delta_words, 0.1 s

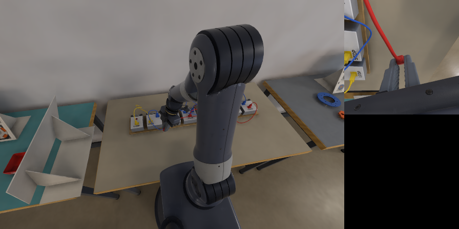R -37 607 349, -27 94 -20, 59 0 -81, 12. Base. Head -10 54. Camera 770, 0 81 59, 100 0 0

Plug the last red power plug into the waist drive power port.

R right 6 up 20 away 22 tipaway 5 ccw 1 tipright 8 close 12 B500500500 E501500
